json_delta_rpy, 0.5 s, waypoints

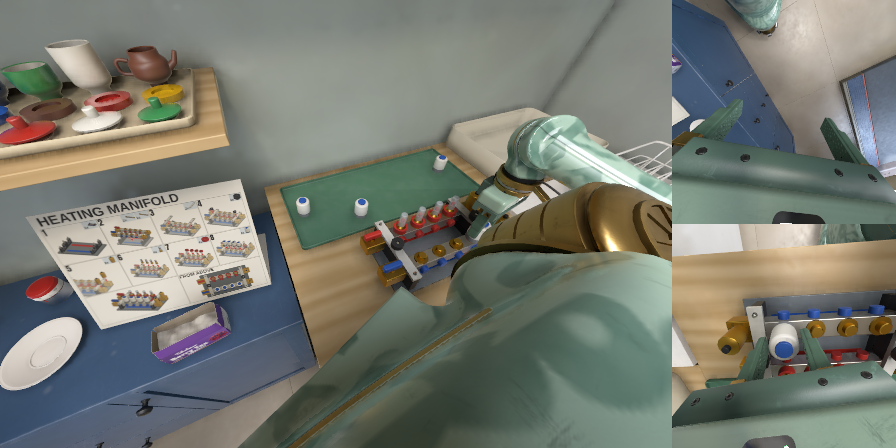R 133 -519 1006, -1 0 -100, 17 98 0, 45. L 204 463 1123, 1 1 -100, -50 87 0, 110. Base. Head -42 50. Camera 110 -52 1409, 48 -43 -77, -67 -74 0

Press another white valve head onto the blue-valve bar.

{"right": {"position": {"x": 0.3, "y": 0.3, "z": 20.2}, "rotation": {"roll": 0.0, "pitch": 0.1, "yaw": 0.0}, "grip": 0.40}, "left": {"position": {"x": -0.3, "y": 0.4, "z": -0.4}}}
